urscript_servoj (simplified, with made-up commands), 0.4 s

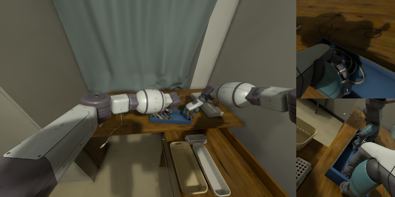R joints 108 45 -122 63 -32 62 81, 768 -349 137, 0 0 -100, -4 100 0, 4, tips 21 42 153, 29 68 155, 6 67 155. L joints 95 6 -98 73 59 -80 131, 772 -174 129, -3 -37 -93, -59 -74 32, 9, tips 22 -45 151, 30 -76 152, 6 -73 151. Torso joints 520. Base. Head 0 36. Camera 172 0 751, 81 0 -58, 0 -100 0
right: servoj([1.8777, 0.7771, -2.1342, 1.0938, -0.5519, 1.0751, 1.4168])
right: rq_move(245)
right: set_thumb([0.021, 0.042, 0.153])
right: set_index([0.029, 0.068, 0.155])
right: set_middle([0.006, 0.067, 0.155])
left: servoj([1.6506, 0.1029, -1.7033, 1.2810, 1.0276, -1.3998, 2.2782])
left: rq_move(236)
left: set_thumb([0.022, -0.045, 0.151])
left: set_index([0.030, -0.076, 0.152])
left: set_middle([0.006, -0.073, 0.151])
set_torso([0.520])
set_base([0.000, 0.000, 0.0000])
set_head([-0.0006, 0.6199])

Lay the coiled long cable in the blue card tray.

right: servoj([1.8787, 0.7757, -2.1349, 1.0909, -0.5542, 1.0781, 1.4139])
right: rq_move(255)
right: set_thumb([0.020, 0.059, 0.147])
right: set_index([0.029, 0.053, 0.149])
right: set_middle([0.006, 0.065, 0.154])
left: servoj([1.6490, 0.1038, -1.7032, 1.2775, 1.0272, -1.3952, 2.2752])
left: rq_move(255)
left: set_thumb([0.023, -0.052, 0.150])
left: set_index([0.029, -0.071, 0.152])
left: set_middle([0.006, -0.074, 0.153])
set_base([0.000, 0.000, 0.0002])
set_head([-0.0006, 0.6175])
